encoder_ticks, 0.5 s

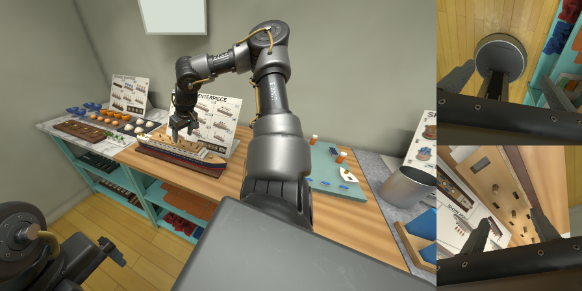R joints -22 127 16 111 -56 13 -33, 490 -507 141, 30 -7 -95, 23 97 0, 69. L joints 124 -3 -91 123 -67 26 -138, 316 -21 127, 0 0 -100, 0 -100 0, 110. Torso joints 597. Base. Head -63 35. Camera 90 -79 490, 37 -73 -58, -89 -45 0
1802,3497,2233,3314,1406,2201,1671,69,3461,2010,1007,3449,1287,2345,473,110,597,0,0,2048,1332,2451

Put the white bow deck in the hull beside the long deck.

2076,3405,2073,3507,1251,2227,1786,69,3461,2009,1007,3450,1287,2345,473,110,597,0,0,2048,1332,2451
